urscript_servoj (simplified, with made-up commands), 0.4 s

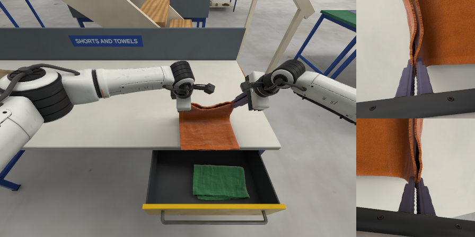R joints 67 50 -72 91 -113 62 -52, 613 -248 909, 46 19 -87, 88 0 47, 5. L joints 84 7 -96 74 -119 67 -17, 609 -35 905, 46 -10 -88, -89 0 -46, 6. Torso joints 388. Base. Head 0 49. Camera 148 0 1353, 65 0 -76, 0 -100 0
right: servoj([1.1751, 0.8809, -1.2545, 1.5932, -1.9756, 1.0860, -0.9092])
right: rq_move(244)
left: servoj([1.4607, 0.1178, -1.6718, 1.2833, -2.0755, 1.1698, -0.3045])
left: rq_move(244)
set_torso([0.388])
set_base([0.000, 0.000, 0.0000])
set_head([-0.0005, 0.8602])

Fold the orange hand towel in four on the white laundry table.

right: servoj([1.0797, 1.0035, -1.2663, 1.8044, -2.1244, 0.9915, -0.7679])
right: rq_move(247)
left: servoj([1.4369, 0.1701, -1.7326, 1.4994, -2.2460, 1.1904, -0.0905])
left: rq_move(255)
set_base([0.000, 0.000, 0.0002])
